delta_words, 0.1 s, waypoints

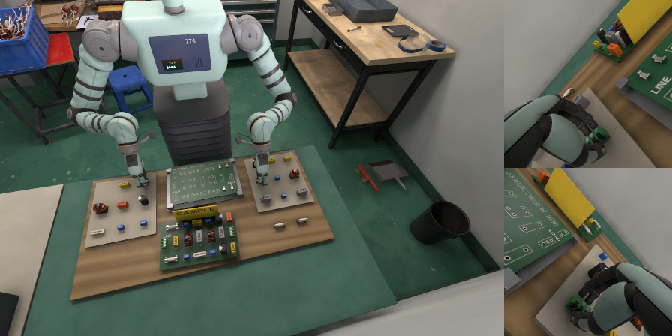R -358 712 462, 0 100 0, 23 0 -97, 19, tips 13 23 104, 20 55 105, 5 55 105. L 62 713 481, 0 100 0, -23 0 97, 19, tips 13 -23 104, 20 -55 105, 5 -55 105. Base. Camera 757, 4 80 60, 100 -5 0

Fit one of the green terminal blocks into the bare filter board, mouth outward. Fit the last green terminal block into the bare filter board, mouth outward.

R down 2 ccw 1 close 12t500505500i500492500m500492500 L down 2 cw 1 close 11t500495500i500508500m500506500 B500501500
